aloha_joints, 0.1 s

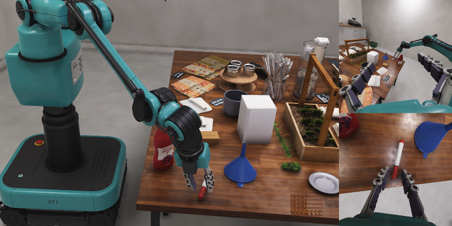R joints 47 83 117 20 91 57, 602 -655 37, 24 25 -94, 95 -26 17, 35. L joints 20 18 160 86 91 115, 423 50 395, 34 -94 -7, -84 -33 42, 116. Torso joints 87. Camera 516 -1475 745, -1 86 -50, 100 3 3
[0.355, 0.322, 2.790, 1.501, 1.581, 2.004, 1.00, 0.814, 1.448, 2.048, 0.353, 1.583, 0.999, 0.30, 0.087]

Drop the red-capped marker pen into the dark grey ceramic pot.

[0.355, 0.323, 2.790, 1.501, 1.581, 2.005, 1.00, 0.802, 1.426, 2.083, 0.322, 1.554, 1.012, 0.30, 0.087]
